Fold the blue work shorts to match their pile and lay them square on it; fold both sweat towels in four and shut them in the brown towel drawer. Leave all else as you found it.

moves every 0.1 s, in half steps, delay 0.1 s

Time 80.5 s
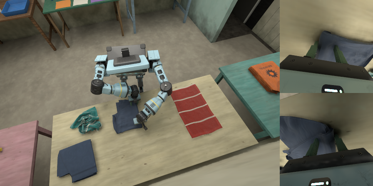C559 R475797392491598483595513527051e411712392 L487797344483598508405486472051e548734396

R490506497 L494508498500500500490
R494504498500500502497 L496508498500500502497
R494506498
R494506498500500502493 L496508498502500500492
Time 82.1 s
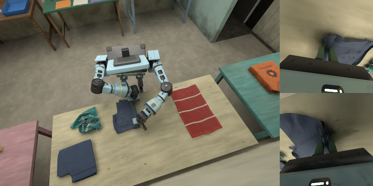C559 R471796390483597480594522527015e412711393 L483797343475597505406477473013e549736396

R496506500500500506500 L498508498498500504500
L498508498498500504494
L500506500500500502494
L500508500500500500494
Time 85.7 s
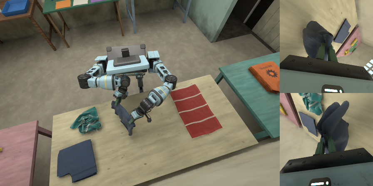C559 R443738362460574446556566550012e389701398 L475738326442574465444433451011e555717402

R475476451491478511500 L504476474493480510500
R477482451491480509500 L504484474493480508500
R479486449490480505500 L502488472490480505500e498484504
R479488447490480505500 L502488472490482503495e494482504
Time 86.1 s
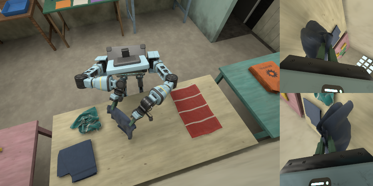C559 R439734352463568437545573552012e384701399 L476734321444568453455427448009e556716402

R479490447490480505500 L500488472490482503500e492488502
R479490445492482504500e468522500 L500492470490482505500e488488499
R480488443492482502500 L498490468490482505500e486490499
R480492443490482503500 L498488468490480505500e484490499
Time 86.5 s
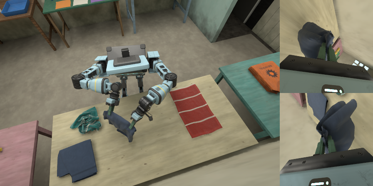C559 R434732341471563428535577553012e377704400 L476732315449563442464423447007e554713403

R480492443490480505500 L496490468490480505500e480490497
R482492441490480505500 L496490468490482505500e478490497
R484492439490480505500 L494492466490482505500
R482492437490482505500 L496492464490480503500
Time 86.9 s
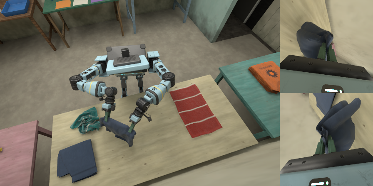C559 R430730326481557420525582552012e370709400 L475730307457557430475418449007e548710402

R484492437490482505500 L494490464490480503500
R484494435490480503500 L494492464490482505500
R484496435490480503500 L494492464490482505500
R486494437490482503500 L492494464490482505500
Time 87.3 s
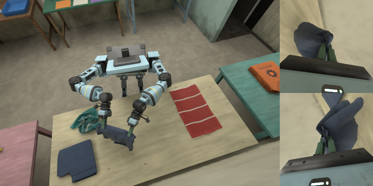C559 R426728312491551414515586549012e367713400 L474728299466551421484414451007e540710400

R488496441492484504500 L492494466490482505500
R491496446492484504500 L494496470492484502500
R493496452494486502500 L494496474494488502500
R493496458494488500500 L495496476494490502500
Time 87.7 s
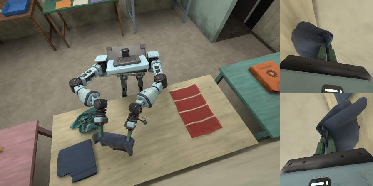C559 R424728299500546411507588546012e368716398 L472728292475546415492411454007e531712399

R496498464494490502500 L495498480494490502500
R496500472496492502500 L495498484494492502500
R497498478496494500500 L497496488496494502500
R497496486496496500500 L500498492498496502500
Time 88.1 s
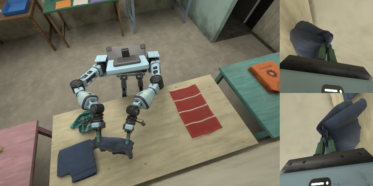C559 R422727292506544410504590544012e369718397 L471727288480543412496410457007e526713398

R500498492 L498498496
L498498498498498500500
R500500500500498502500
hold
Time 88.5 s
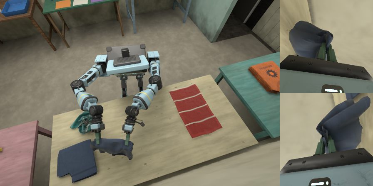C559 R422727290507542410503590543012e370718397 L471727287482542411497410458007e524714398

hold
hold
hold
hold
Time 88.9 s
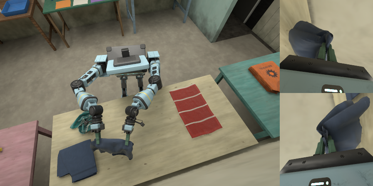C559 R422727290507543410502590543012e370718397 L471727287482542411497410458007e524714398

hold
hold
hold
hold
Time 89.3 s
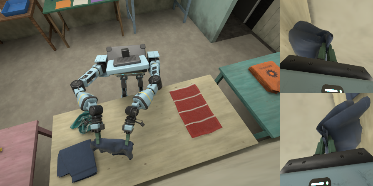C559 R422727290507543410502590543012e370718397 L471727287482542411497410458007e524714398

hold
hold
hold
hold
hold
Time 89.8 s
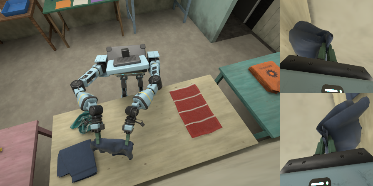C559 R422727290507543410502590543012e370718397 L471727287482542411497410458007e524714398

hold
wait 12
B500498501
B501495502
B501493503
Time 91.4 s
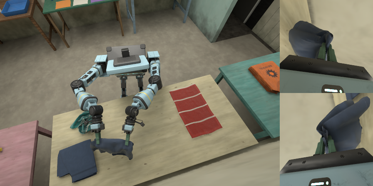C559 R422727290508543410502590543012e369718396 L471727287482542411497409458007e524714398

B501490503
B502488504
B502485505
B502483506
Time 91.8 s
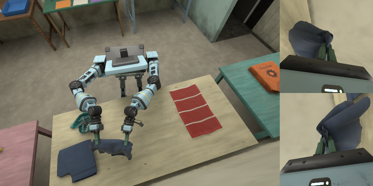C559 R420727289508543410502590543012e366718395 L469727286483542411497409458007e521714398

B502481507
B503478508
B503476509
B504474510
